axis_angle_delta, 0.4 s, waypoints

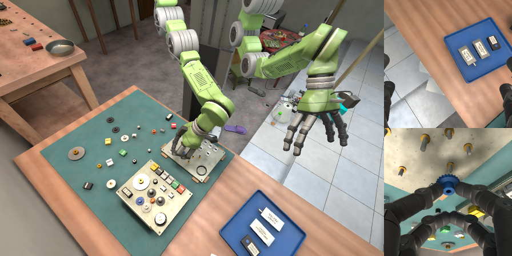R 563 91 916, 15 -40 -90, 93 37 -1, 11, tips 18 -12 146, 18 16 147, -18 7 144, -18 -4 144. L 509 470 1120, 53 36 -77, 56 -83 0, 126, tips 18 74 147, 18 -74 147, -18 -74 147, -18 74 147. Base. Camera 886 219 1518, -58 -16 -80, -35 93 8

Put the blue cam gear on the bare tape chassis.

right position: 0.4 0.4 -0.7; rotation: 0.70 -0.13 0.70 0.6; gripper: 0.0; thumb: 0.0 1.7 -0.9; index: 0.0 -2.7 -1.3; middle: 0.0 -1.7 -0.9; ring: 0.0 1.7 -1.0
left position: 0.0 -0.1 0.0
base: 0.0 0.0 0.0
